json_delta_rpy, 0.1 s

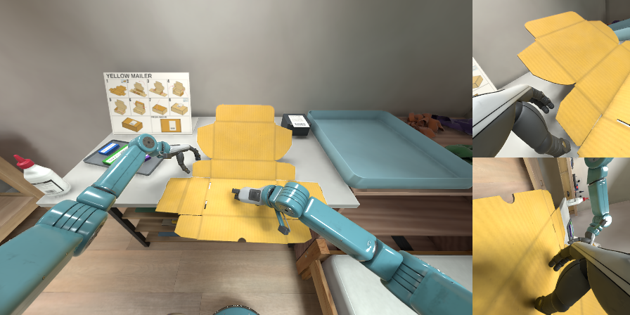R 476 -49 916, 56 -5 -83, 19 98 6, 63, tips 11 9 124, 20 86 125, 4 87 125. L 636 194 933, -6 -37 -93, -92 38 -9, 66, tips 15 -7 124, 22 -87 125, 5 -88 125. Base. Head 0 42. Camera 131 0 1429, 74 0 -67, 0 -100 0

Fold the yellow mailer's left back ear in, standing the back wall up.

{"right": {"grip": 0.68}, "left": {"position": {"x": -0.4, "y": 1.7, "z": -3.2}, "rotation": {"roll": 4.3, "pitch": -1.2, "yaw": -3.4}, "grip": 0.69}}
